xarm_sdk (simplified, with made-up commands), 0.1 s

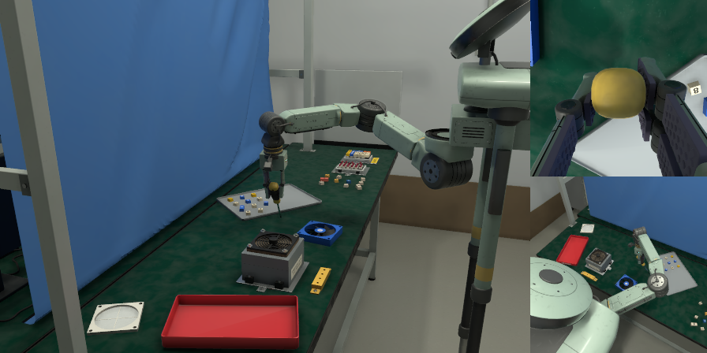R 766 -35 133, 1 -12 -99, 100 7 0, 31. Base. Camera 258 1463 712, 32 -89 -31, -94 -33 -2
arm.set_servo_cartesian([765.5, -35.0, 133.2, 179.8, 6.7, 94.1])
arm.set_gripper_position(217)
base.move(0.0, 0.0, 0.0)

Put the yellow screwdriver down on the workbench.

arm.set_servo_cartesian([762.9, -2.1, 100.2, 180.2, 4.2, 94.1])
arm.set_gripper_position(207)
base.move(0.2, -0.1, 0.0)
